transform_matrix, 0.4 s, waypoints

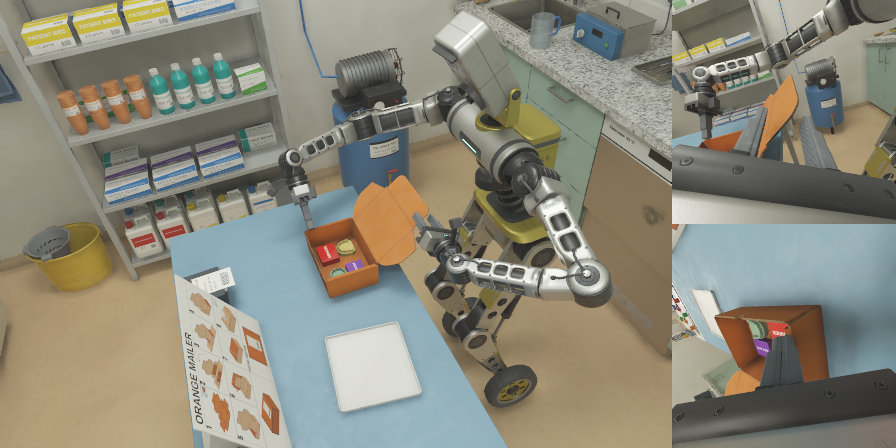R 579 -111 89, 0 67 -74, 0 -74 -67, 0. L 297 102 182, 0 -100 0, -87 0 -50, 40. Base. Camera 758 1111 1165, -16 -73 -66, -95 30 -11
right matrix: 1.000 -0.002 0.001 0.579 -0.002 -0.743 0.669 -0.111 0.000 -0.669 -0.743 0.089; gripper: 0.000
left matrix: -0.501 -0.865 0.004 0.297 -0.005 -0.001 -1.000 0.102 0.865 -0.501 -0.004 0.182; gripper: 0.040
base: 0.000 0.000 0.000

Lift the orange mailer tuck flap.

right matrix: 1.000 -0.001 0.001 0.579 -0.002 -0.744 0.669 -0.111 0.000 -0.669 -0.744 0.085; gripper: 0.005
left matrix: -0.500 -0.866 0.005 0.298 -0.007 -0.003 -1.000 0.095 0.866 -0.500 -0.004 0.182
